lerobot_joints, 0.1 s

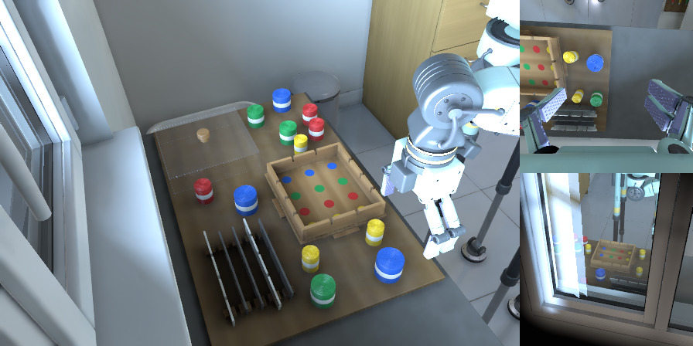R joints -88 109 71 108 65 101 154, 602 210 225, 0 0 -100, 0 100 0, 120. Torso joints 618. Base. Camera 951 540 781, -22 -68 -70, -93 37 -7
{"j1.pos": -87.7, "j2.pos": 109.3, "j3.pos": 70.7, "j4.pos": 107.8, "j5.pos": 65.3, "j6.pos": 101.3, "j7.pos": 154.1, "grip.pos": 100, "t1.pos": 618.1, "forward.pos": 0.0, "left.pos": 0.0, "turn_left.pos": 0.0}

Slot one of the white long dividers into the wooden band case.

{"j1.pos": -87.3, "j2.pos": 109.4, "j3.pos": 71.0, "j4.pos": 107.5, "j5.pos": 65.3, "j6.pos": 101.2, "j7.pos": 153.6, "grip.pos": 67, "t1.pos": 618.2, "forward.pos": 0.0, "left.pos": 0.0, "turn_left.pos": 0.0}
